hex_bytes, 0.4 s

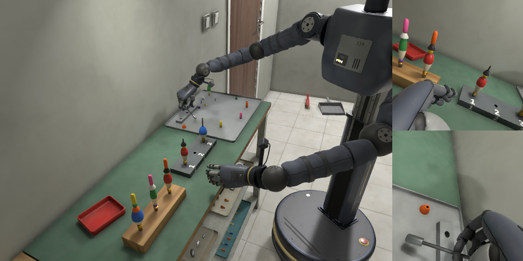R -89 704 1308, -10 99 8, -83 -3 -56, 0, tips 17 37 106, 20 51 108, 7 44 64, -10 41 57, -21 40 52. L 72 644 763, -9 54 84, 100 4 8, 96, tips 15 12 123, 21 -106 124, 4 -106 125, -12 -107 122, -28 -104 102. Base. Camera 755, -3 54 84, 100 5 0

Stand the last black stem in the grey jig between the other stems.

8117F076A7FA6E9796FFF80080080080080080080080D7FA800800800800800800800800800800800800000800800800800800800800800800800800800800800800800800800
